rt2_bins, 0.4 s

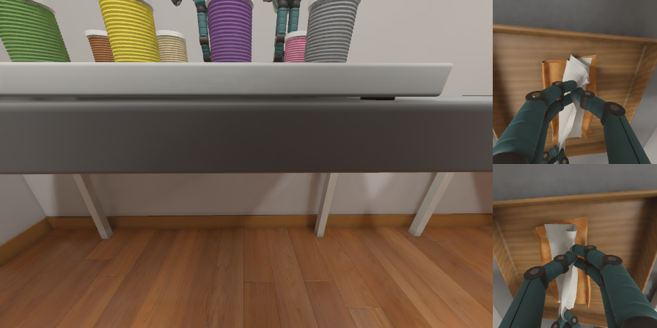R 620 -79 75, 14 0 -99, -99 -2 -14, 0, tips 0 -7 146, 12 4 147, -12 4 147. L 647 81 78, 13 -1 -99, 99 2 13, 0, tips 0 5 145, 12 -5 147, -12 -6 147. Base. Head 0 23. Camera 176 0 3, 92 0 -39, 0 -100 0

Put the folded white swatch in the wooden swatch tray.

0 118 127 121 128 128 128 255 128 128 128 128 128 128 128 128 128 116 127 120 128 128 128 255 128 128 128 128 128 128 128 128 128 128 128 128 128 128
